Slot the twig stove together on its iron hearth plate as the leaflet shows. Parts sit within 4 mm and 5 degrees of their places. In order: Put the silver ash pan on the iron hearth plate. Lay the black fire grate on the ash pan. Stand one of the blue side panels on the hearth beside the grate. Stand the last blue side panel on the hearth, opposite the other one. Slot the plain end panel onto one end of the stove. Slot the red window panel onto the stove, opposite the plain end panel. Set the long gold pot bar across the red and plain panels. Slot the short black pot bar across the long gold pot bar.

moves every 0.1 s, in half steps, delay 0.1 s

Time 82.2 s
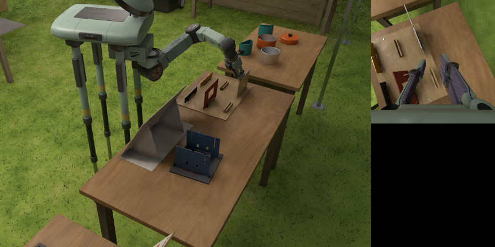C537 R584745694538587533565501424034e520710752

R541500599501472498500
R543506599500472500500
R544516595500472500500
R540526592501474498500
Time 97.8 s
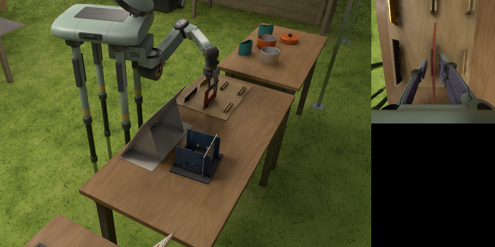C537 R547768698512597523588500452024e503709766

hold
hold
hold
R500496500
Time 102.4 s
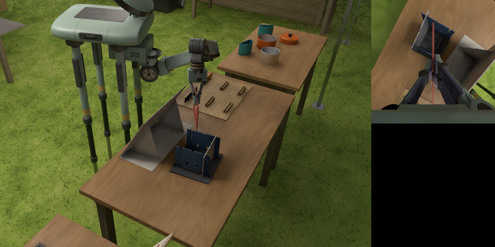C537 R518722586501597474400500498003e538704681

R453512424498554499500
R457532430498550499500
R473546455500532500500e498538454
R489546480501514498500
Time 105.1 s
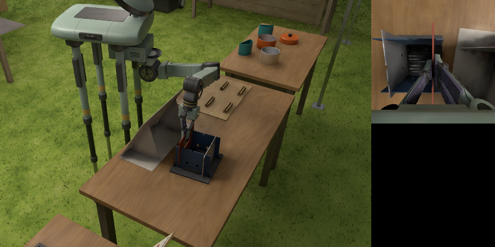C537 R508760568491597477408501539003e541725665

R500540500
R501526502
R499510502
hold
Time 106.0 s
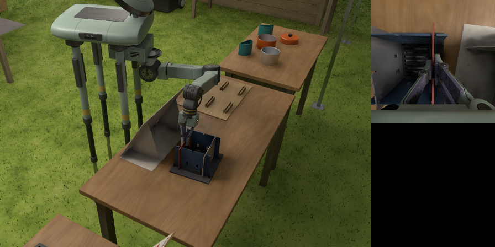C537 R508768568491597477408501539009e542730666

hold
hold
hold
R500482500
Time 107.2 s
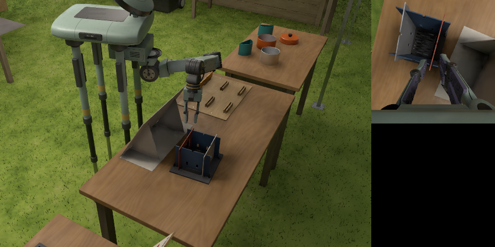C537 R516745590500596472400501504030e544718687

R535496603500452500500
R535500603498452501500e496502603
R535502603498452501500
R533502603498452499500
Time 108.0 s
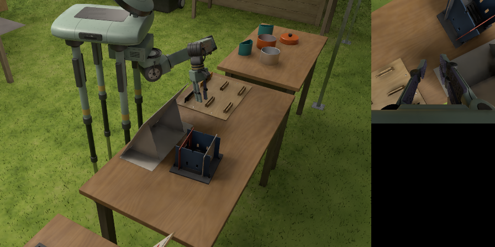C537 R529745632519595475420500440030e538717727

R525506609499450498500e436490600
R522508606501450498500e422474600
R522508606501450498500e423486590
R521510608501450498500e425504581
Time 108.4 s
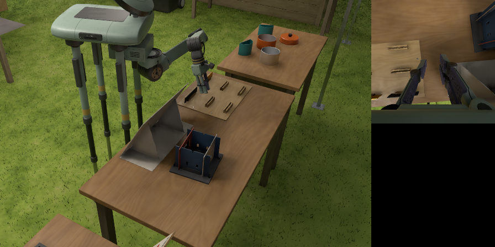C537 R535746656529594483448500414030e525716750

R518510607501450498500e425510574
R515510608501448498500e401484572
R514512606501450498500e397482564
R513514610501448498500
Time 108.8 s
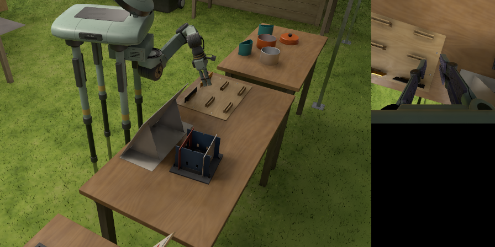C537 R539749683535593496490500401030e500716771

R511514607501450498500
R509516607501450496500e405496535
R507516606501450496500e397482527
R505516607503450497500e409488520
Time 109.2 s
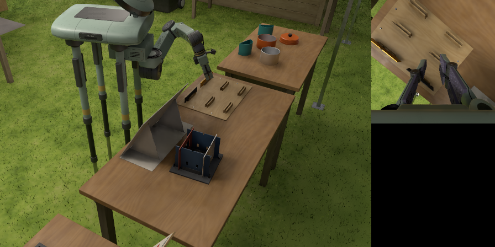C537 R541752707536593510528499404030e479716779

R504518605503450497500
R501522606503450497500
R499524606502450499500
R499530606502450499500
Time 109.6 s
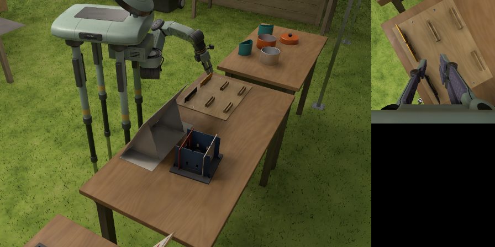C537 R541756727532592523558500419030e467717782

R501538598503454497500
R502552590503458497500
R500568579502462499500
R499570556502472499500
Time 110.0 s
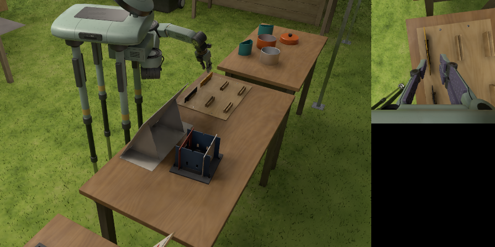C537 R541768751522591535584500446030e455721783

R500564529502486499500
R501544511502494501500
R502520501
hold
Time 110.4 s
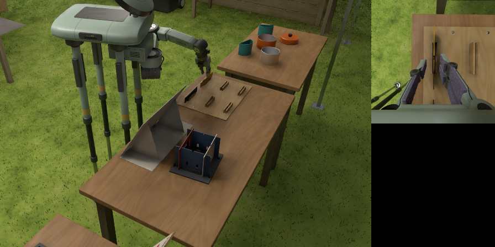C537 R541778755520591537588500453030e455725784

hold
R500500500
R502512501
R502532499500502500500
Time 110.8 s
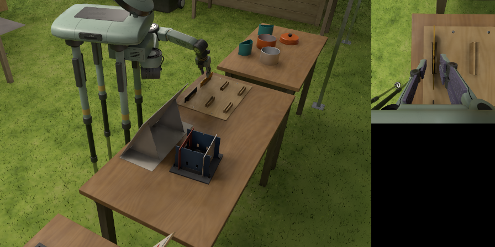C537 R541779755520591537588500452030e455725784

R502542499
R500540500
R500526500499500498500
hold
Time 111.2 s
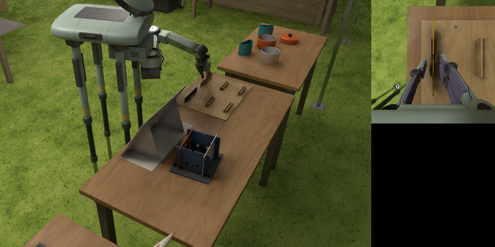C537 R541786755520591537587500452030e456728785

hold
hold
R500500500500500500470
hold
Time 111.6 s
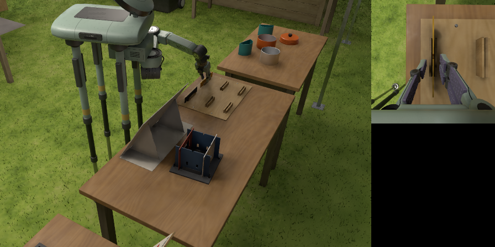C537 R541787755521591537588499452030e455729785

hold
hold
hold
hold
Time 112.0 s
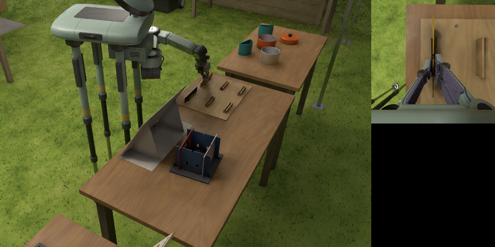C537 R541787755521591537588499452003e455729785

hold
hold
R500486500
R500462500
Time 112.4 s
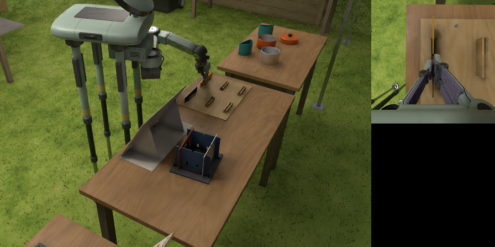C537 R541787755521591537588499452003e455729785

R500448500
R500450500
R500464500
R500484500
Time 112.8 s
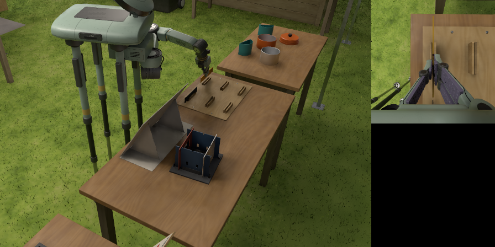C537 R541777755521591536588499452003e455725784

hold
hold
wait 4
R502470486500506500500
R504440470500514500500
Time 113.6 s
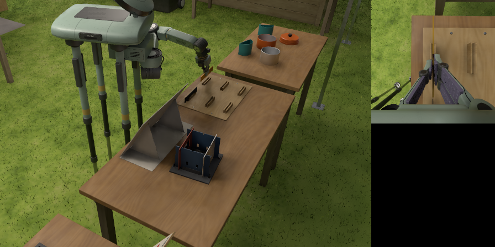C537 R541775754521591536587499451003e455723784

R506430441502528501500
R511440418500540500500
R513454402500546500500e549490495
R513466394500550500500e558492494
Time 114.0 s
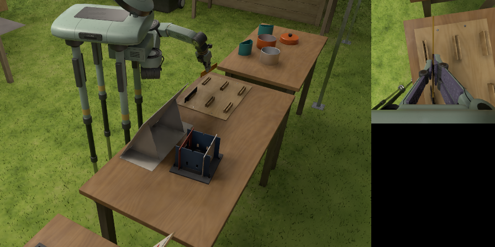C537 R543761740529591531573499432003e462718782

R514474392500552500500e563490491
R515478390500552500500
R512484391498552499500
R509484388498552499500
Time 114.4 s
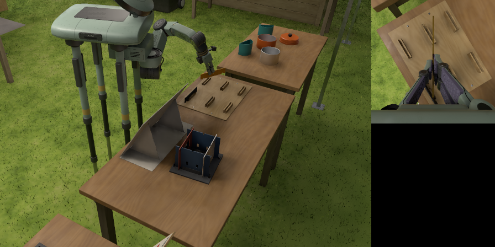C537 R546756719538591520546500411003e473716781

R507482388498552499500
R507482388500554500500
R504486389500554500500
R501486386498554499500
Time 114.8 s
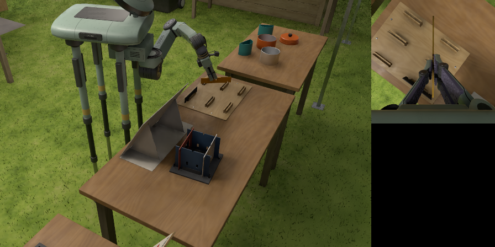C537 R547752695542591504508500400003e489713775

R496486389498552499500
R494486390498552499500e578504451
R492486390498554499500
R490486387498556499500
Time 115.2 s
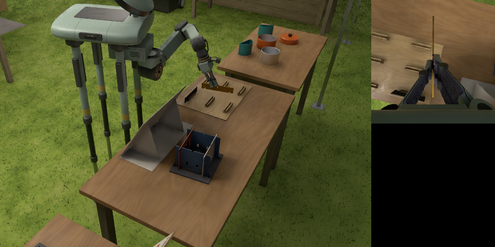C537 R546749667539591484463500407003e511713762

R488486388498554499500
R485488390498552499500
R483488389498552499500
R482488389500554500500
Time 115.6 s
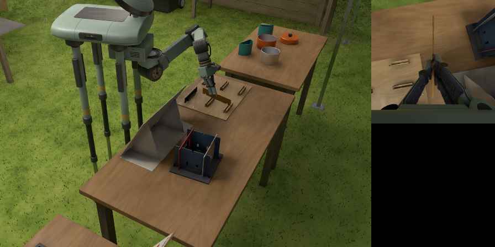C537 R544747645531591471433499426003e522712751

R479488390498552499500
R477488392498550499500e554514411
R474490393499550498500
R473490390499552498500
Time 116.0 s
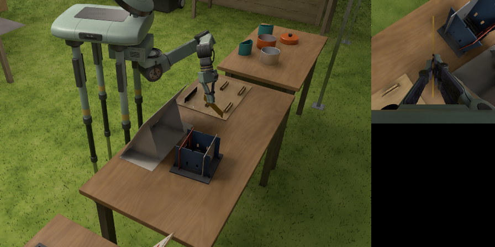C537 R539744621517591462409499458003e535713731

R472490394498550499500
R470490394498550499500
R470494394498548499500
R470500394498548499500
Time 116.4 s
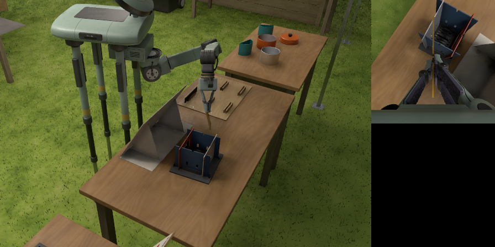C537 R532742594499591458400499500003e544716702

R469514396498548499500
R471526404498546499500
R480540432498532499500
R491542464498516499500
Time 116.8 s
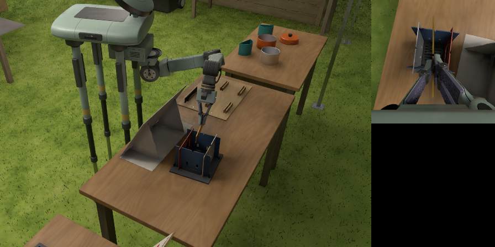C537 R525746573485591461406499535003e544721680

R499528489498506499500
hold
R502500501
hold
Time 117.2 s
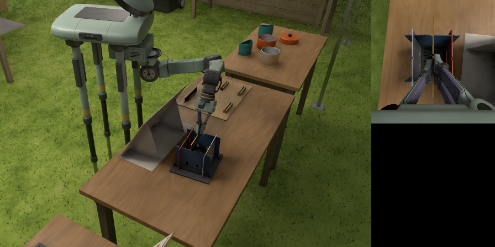C537 R525751570483590461408500539003e544723680

R500502500
R502510501
R504520501
R504524501
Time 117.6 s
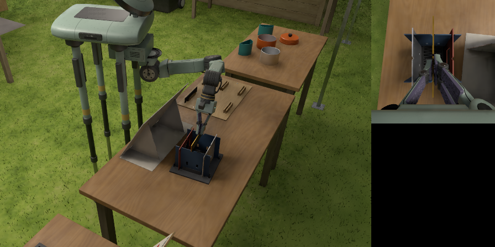C537 R525753570483591461408500539003e544723679

R500524500
R500522500
R500520500
R500512500
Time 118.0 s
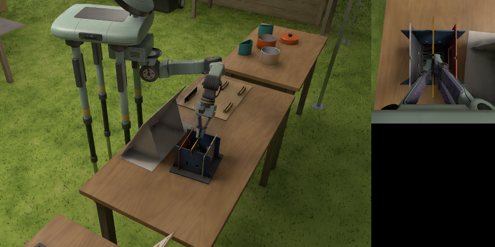C537 R525758570483591461408500539003e545726680

hold
hold
R500500500500500500513
hold
hold
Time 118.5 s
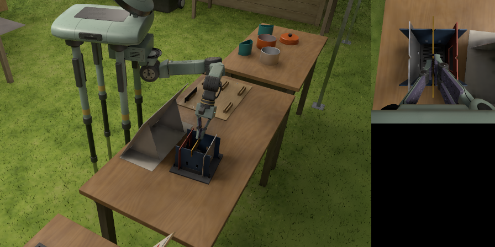C537 R525759570483590461408500539004e545727680

hold
hold
hold
R501484502
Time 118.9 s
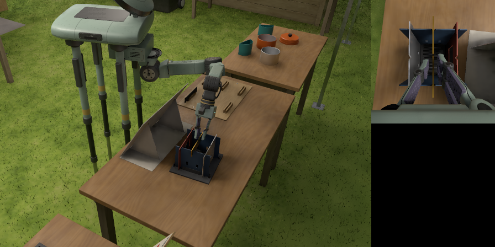C537 R525759570483590461408500539019e545727680

R503454505
R513430520500498500511e496474507
R529424544
R542426558
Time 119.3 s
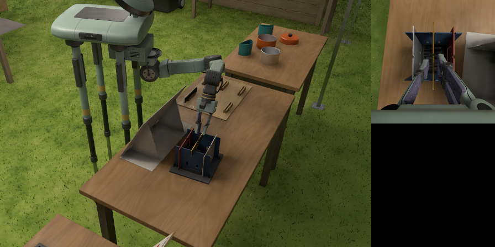C537 R526750572484590461408500539019e545723681

R547424563
R545424563
R543426560
R539434555
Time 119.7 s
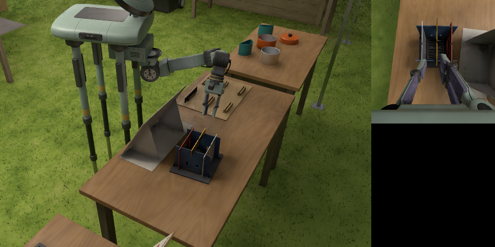C537 R536733585484590460408500538030e544717691

R531448544
R520466526
R507486510
hold
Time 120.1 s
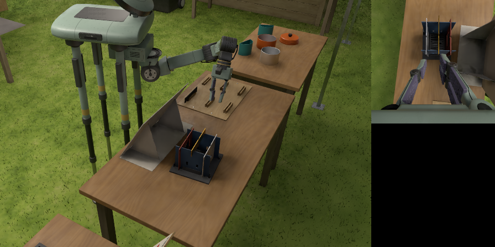C537 R543722595483590461408500538030e543713696

hold
B498499500
B495495500
B490490500
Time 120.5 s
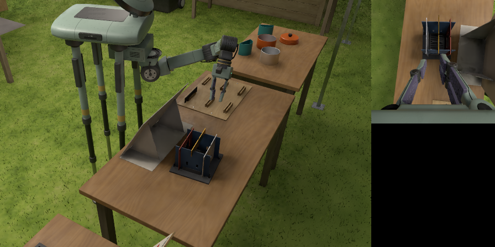C537 R542721594483590461408500538030e542712695

B485484500
B479479499
B475474499
B470470500
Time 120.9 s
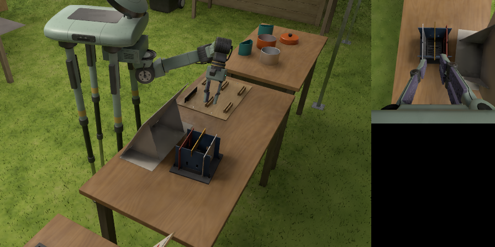C537 R534721588483590461408500538030e535712690

B467466500
B465463500
B463462499
B460459499
